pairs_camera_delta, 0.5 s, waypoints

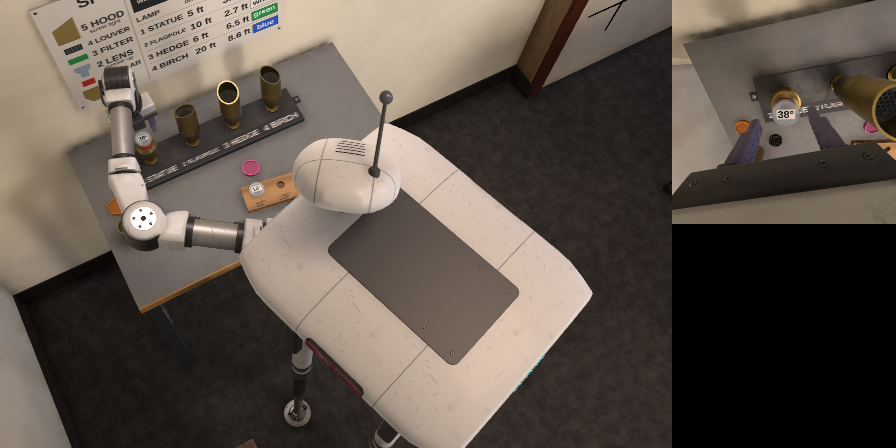R -507 -235 1793, -4 41 91, 85 -47 25, 65. Base. Camera 1719, 5 -41 -91

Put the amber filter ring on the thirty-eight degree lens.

position x=-48 y=+79 z=-30 rotation rx=+0.6 ry=-4.3 rz=-9.3 | base forward=+0 left=+0 turn_left=+0.0
